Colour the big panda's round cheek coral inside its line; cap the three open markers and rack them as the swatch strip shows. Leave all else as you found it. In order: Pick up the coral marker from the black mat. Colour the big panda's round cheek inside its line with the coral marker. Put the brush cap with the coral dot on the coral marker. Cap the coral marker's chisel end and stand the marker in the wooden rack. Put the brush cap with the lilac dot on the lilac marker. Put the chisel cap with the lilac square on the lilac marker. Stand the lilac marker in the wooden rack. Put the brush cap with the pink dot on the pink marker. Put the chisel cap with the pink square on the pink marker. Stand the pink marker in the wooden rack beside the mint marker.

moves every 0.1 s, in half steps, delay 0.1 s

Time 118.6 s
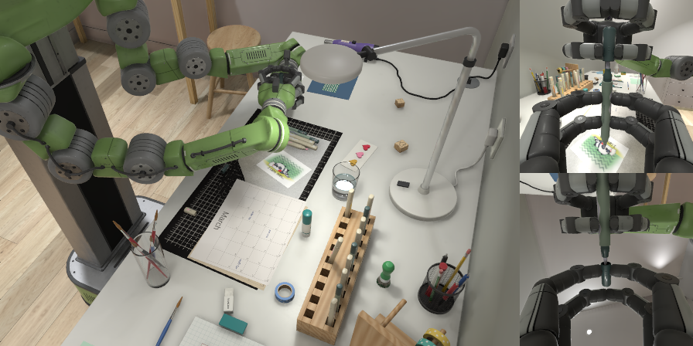C547 R512671504514501599401501514006t518489630i518511630m482506630r482494630e427687441 L511692499486500401401500514006t518511629i518489629m482489629r482511629e446681542

R497516499
R497518499
R497520499
R497520499
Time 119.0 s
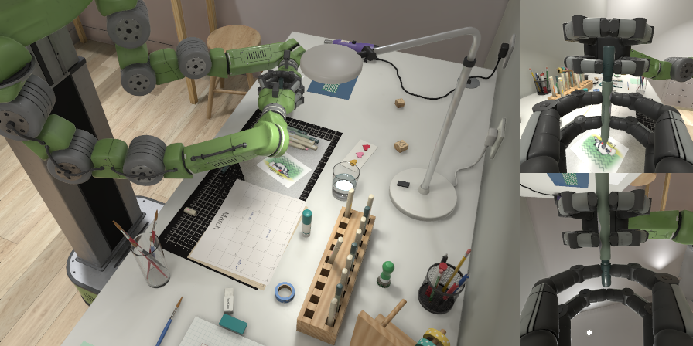C547 R512675504514501599401501514006t518489630i518511630m482506630r482494630e427689441 L511692499486500401401500514006t518511629i518489629m482489629r482511629e446682542

R497522499
R497526499 Li500519486m500521486r500480488
R497526499
R497520499
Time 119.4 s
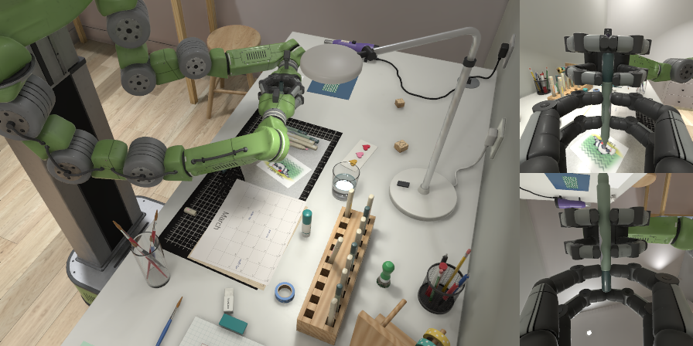C547 R512679504514501599401501514006t518489630i518511630m482506630r482494630e427690441 L511693499486500401401500514006t518511629i518489628m482489629r482511629e446682542

R497514499
hold
hold
hold
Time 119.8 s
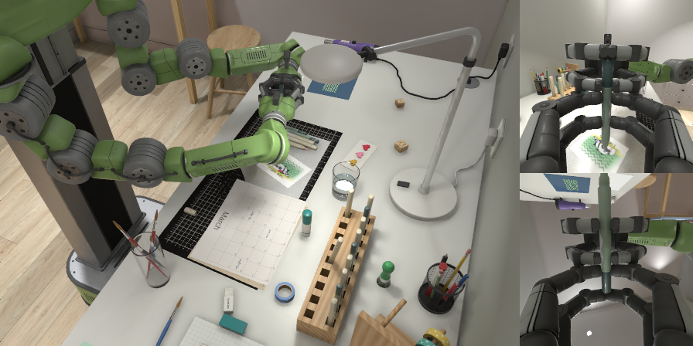C547 R512680504514501599401501514006t518489630i518511630m482505630r482494630e426690441 L511693499486500401401500514006t518511629i518489628m482489628r482511630e446682542

R497504499
R496498500
R496494500
R496490500t500512493i500482490m500483489r500517489
R497490499t500504498i500493497m500494497r500507497
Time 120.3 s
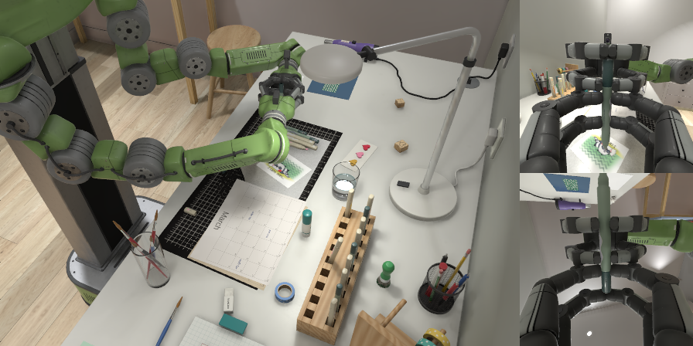C547 R512679504514501599401501514006t518489630i518511630m482505630r482494630e427690441 L511692499486500401401501514006t518511629i518489628m482489628r482511630e446681542

R497492499t500499500i500500501m500501500r500499500
Ri500501500
Rt500499499i500501499m500502499r500498499
Rt500498499i500502499m500502499r500498499 Li499519488m499520487r499479486
